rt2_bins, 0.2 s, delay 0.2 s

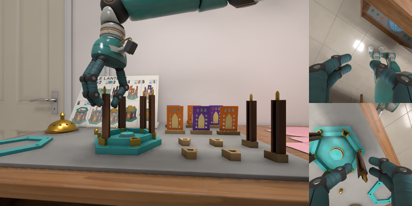R 524 -68 129, -3 10 -99, -51 86 10, 31, tips 0 -25 145, 12 24 146, -12 24 146. L 327 324 235, 0 0 -100, 0 -100 0, 35, tips 0 27 145, 12 -25 146, -12 -25 146. Base. Head -25 0. Camera 180 -37 123, 91 -42 0, -42 -91 0

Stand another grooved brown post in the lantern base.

0 127 126 155 128 127 134 191 128 128 128 128 128 128 128 128 128 128 128 128 128 128 128 183 128 128 128 128 128 128 128 128 128 128 128 128 128 128
